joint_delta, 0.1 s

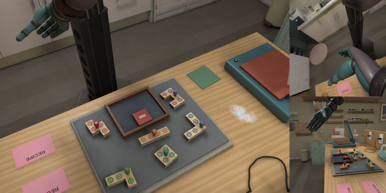R joints 33 45 -4 85 -35 82 -131, 321 -396 339, -34 -77 -54, -69 60 -41, 96, tips 15 -12 123, 21 106 124, 4 106 125, -13 107 122, -28 104 102. Torso joints 907. Camera 968 -542 767, -49 42 -77, 65 76 0

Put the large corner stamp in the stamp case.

R500500500499500501499500m500498500
